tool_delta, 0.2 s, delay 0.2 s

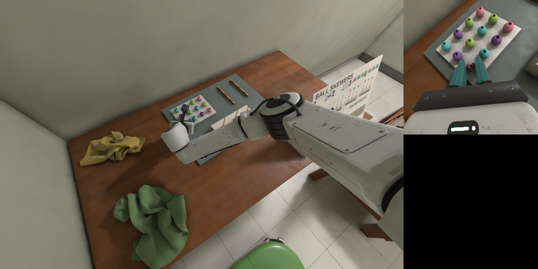R -74 629 435, 8 65 75, 99 0 -10, 24. Base. Head -30 60. Camera 667, 0 87 50, 100 0 0

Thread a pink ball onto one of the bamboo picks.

R510499491500500500497 B500500500
